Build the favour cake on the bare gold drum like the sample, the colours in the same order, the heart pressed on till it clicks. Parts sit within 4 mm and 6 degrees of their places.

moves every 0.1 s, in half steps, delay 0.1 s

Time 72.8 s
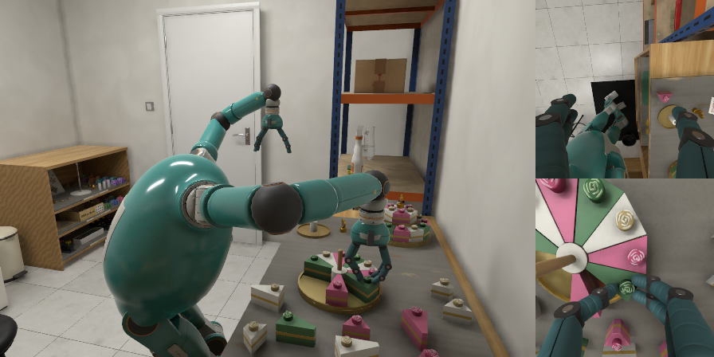C515 R562616444500600500597500477020t500481645i512518646m488519646e505554396 L505564618501600500593500464126t500575645i512426647m488426647e446539649

R502480480500520500500i500506500
R504480466500536500500
R508486450500556500500m500501500
R515496437500572500500
R524500433500584500500
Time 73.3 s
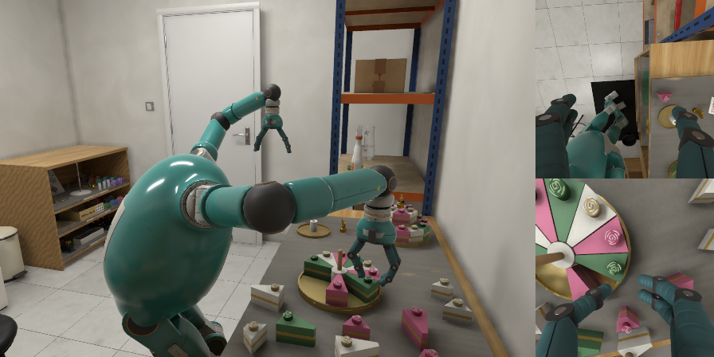C515 R564612436500600500584500446035t500474645i512526646m488525646e502554395 L505564618501600500593500464126t500575645i512426647m488426647e446539649

R535500437500588500500
R545500446500588500500
R552502453499586501500
R554508463497576500500
R550514473499564499500
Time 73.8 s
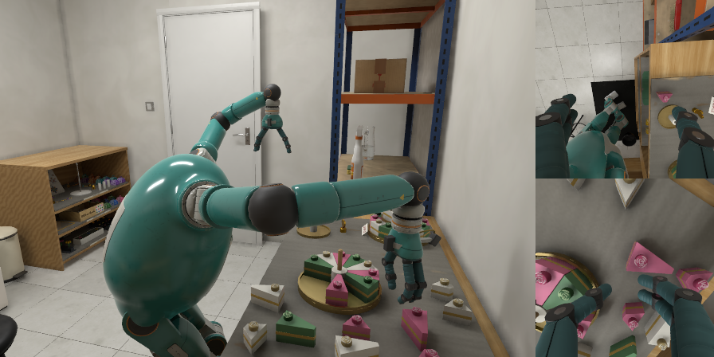C515 R575612420499600500518500402035t500474645i512526646m488526646e504555396 L505564618501600500593500464126t500575645i512426647m488426647e446539649

R539516482499546499500
R525514491499526499500
R511508497500512500500
R503502500500504500500
R500500500
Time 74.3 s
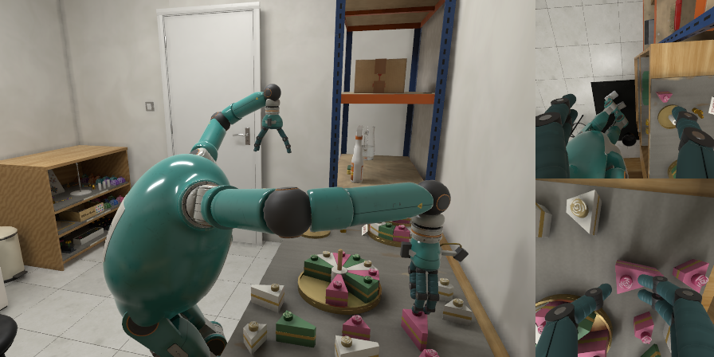C515 R583616417499600500488500401035t500474645i512526646m488526646e511557399 L505564618501600500593500464126t500575645i512426647m488426647e446539649

hold
R500502500t500503500i500497500m500496500
R500512500t500511500i500489500m500488500
R500522500i500489500
R500522500t500511500i500489500m500489500
R501516501t500502499i500498499m500498499
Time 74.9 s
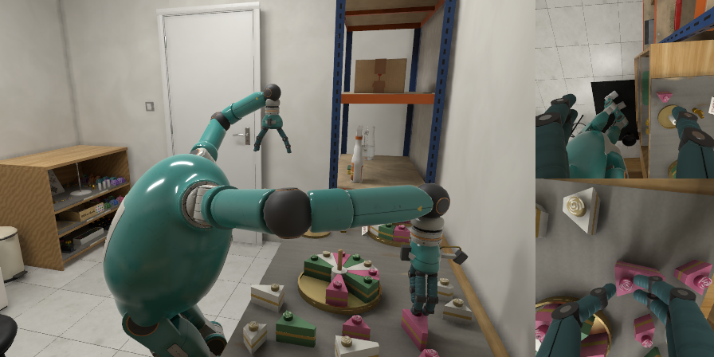C515 R583618417499600499488499401019t500482645i512518646m488517647e511558399 L505564618501600500593500464126t500575645i512426647m488426647e446539649

R501510501t500505499i500496499m500496499
R500508500t500507497i500495498m500493497e499494501
Rm500493498
hold
hold
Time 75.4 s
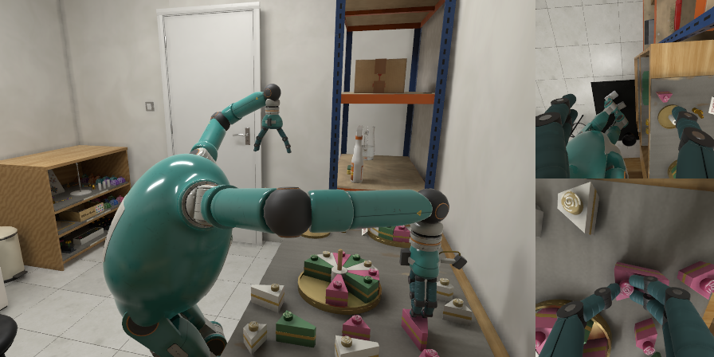C515 R583620417499600499488499401011t500486645i512514646m488514646e511557399 L505564618501600500593500464126t500575645i512426647m488426647e446539649

hold
R500502500
R500498500500498500500
R495486506500492500500
R485468516500484500500t500505498i500496499m500495498
R471444531501468499500t500504499i500497500m500496499
R458426545500454500500
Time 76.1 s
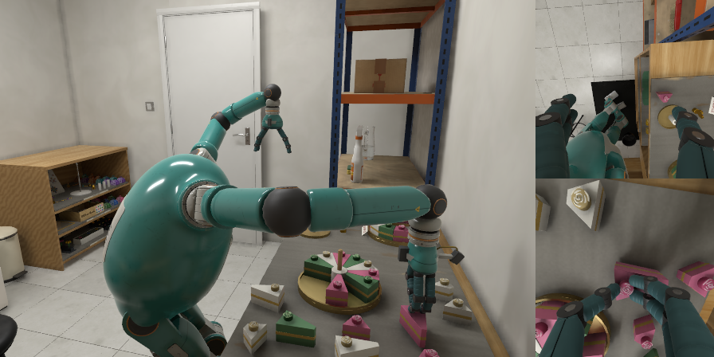C515 R582617419499600499494499400011t500486645i512514646m488514646e510557399 L505564618501600500593500464126t500575645i512426647m488426647e446539649

R444412560500438500500i500497499
R436410569501428501500t500505498m500495498
R432416573501424501500t500506498i500496498m500494498
R432430573500424503500
R432452573499422501500t500507497i500495498
